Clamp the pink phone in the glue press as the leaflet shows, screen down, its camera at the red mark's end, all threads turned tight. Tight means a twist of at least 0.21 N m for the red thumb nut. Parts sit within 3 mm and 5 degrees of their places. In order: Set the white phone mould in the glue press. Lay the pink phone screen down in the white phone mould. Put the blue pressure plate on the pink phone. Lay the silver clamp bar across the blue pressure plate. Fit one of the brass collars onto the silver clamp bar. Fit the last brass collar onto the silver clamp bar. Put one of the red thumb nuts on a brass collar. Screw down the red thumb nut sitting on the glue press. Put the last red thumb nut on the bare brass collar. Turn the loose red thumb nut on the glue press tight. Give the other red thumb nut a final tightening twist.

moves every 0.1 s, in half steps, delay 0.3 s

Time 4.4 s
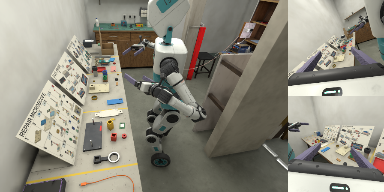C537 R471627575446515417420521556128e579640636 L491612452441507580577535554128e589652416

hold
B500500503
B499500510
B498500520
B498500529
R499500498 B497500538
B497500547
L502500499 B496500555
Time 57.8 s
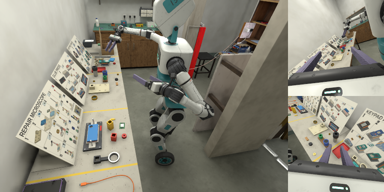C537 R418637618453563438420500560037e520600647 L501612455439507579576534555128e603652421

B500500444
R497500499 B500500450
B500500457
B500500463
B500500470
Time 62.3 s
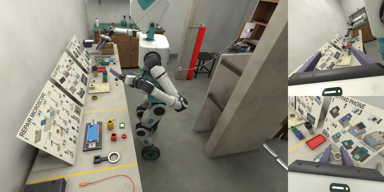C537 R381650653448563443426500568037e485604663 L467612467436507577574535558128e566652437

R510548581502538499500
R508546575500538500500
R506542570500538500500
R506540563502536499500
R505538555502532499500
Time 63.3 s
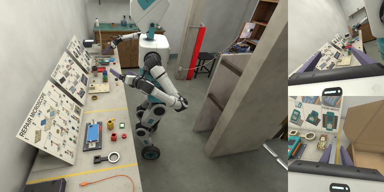C537 R384674693423563487483500599037e500609668 L467612467436507577574535558128e566652437

hold
hold
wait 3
R494502494499498498500
R487508485
R484516482e482500495
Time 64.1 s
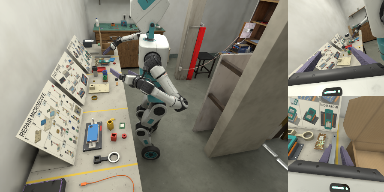C537 R383677693423563488484500599037e498610668 L467612467436507577574535558128e566652437

R487522485
R489522493
R496524499
R497516499
R498510501
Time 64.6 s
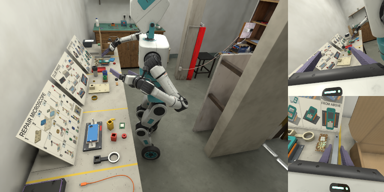C537 R380680689424563487483500599037e495611667 L467612467436507577574535558128e566652438

hold
R499500498500498500500
hold
R500500500
hold
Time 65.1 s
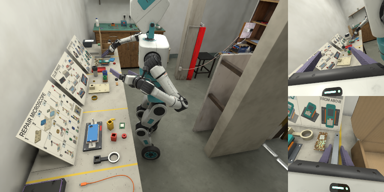C537 R379684689424563487483500599037e493613666 L467612467436507577574535558128e566652438

hold
R500500500500500500463
hold
hold
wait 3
R500492500
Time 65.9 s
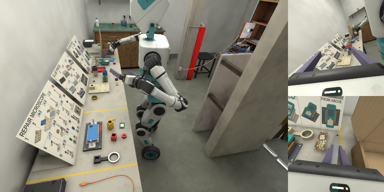C537 R379684689424563486482500598023e493613665 L467612467436507577574535558128e566652438

R500480500
R496462487500496500500
R491448461500488500500
R486444437500480500500
R482450420498474501500
R481454411498470501500
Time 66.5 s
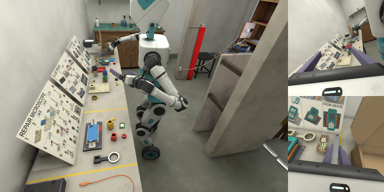C537 R379678687424563485480500598023e494611666 L467612468436507577574535558128e566652438

R482454407501468502500
R485452408501468502500
R489450409498470501500
R492448412500470500500
R494446411500470500500
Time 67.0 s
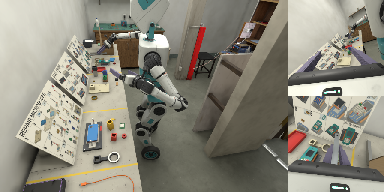C537 R374665663431563465455500589023e492607666 L467612468436507577574535558128e566652438

R497444415500470500500
R500442416498468501500e468478487
R507442426498470501500e473478488
R517442444500472500500
R522454463500478500500
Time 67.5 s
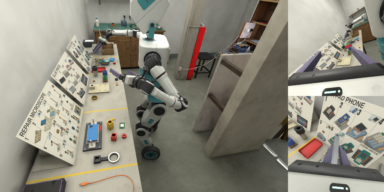C537 R373650639444563447431500572023e486605664 L467612467436507577574535558128e566652438

R517468480498486501500
R511484490498492501500
hold
R500498500
hold
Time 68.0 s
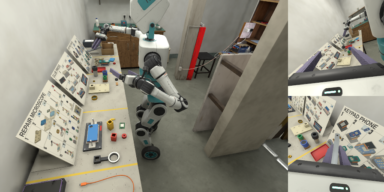C537 R377638627456563436418500557023e482600662 L467612467436507577574535558128e566652437

hold
B498500503
B493500514
B487500530
R501496497 B480499545
R501498496 L503500497 B475499556
R501498497 B471498563
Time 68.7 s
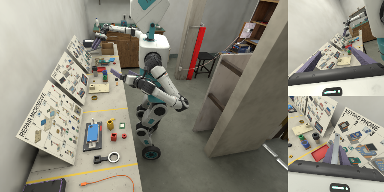C537 R377638625457563435416500555023e481600661 L469612467435507576573534559128e569652438

R499498498 B469498567
B470498567
B472498564
B475499556
R501500502 B479499546
